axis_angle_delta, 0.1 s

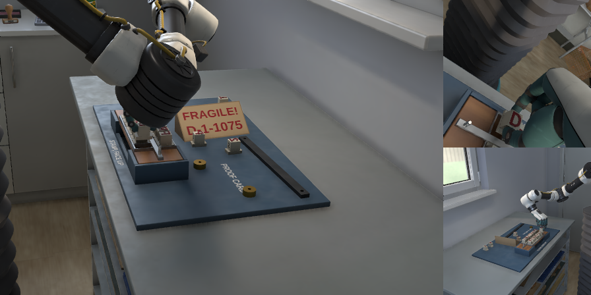R 297 -336 106, 1 1 -100, -49 87 0, 10, tips 15 28 124, 15 61 125, 6 45 63, -10 43 56, -22 42 51. Base. Camera -733 -689 548, 90 17 -41, 20 -98 5

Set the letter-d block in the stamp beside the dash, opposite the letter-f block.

position: 0.1 0.0 -1.1; rotation: -0.96 0.16 0.22 0.4; gripper: 0.0; thumb: 0.2 1.5 -0.4; index: 0.2 -1.4 -0.5; middle: 0.0 0.0 0.0; ring: 0.0 0.0 0.0; little: 0.0 0.0 0.0
